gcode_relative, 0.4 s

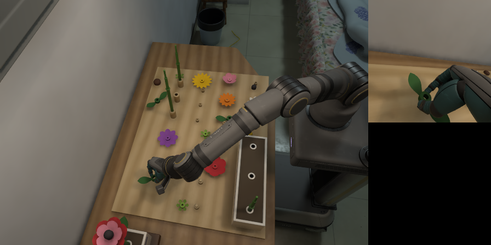R 623 320 65, 23 25 -94, 75 -66 0, 7, tips 13 25 104, 13 53 105, 6 37 54. Base. Camera 411 587 878, 16 -51 -85, -98 -18 -7

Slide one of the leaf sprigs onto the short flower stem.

G91 G1 X-60.9 Y-10.2 Z43.0 A0.0 B-0.1 C10.5 S0.0
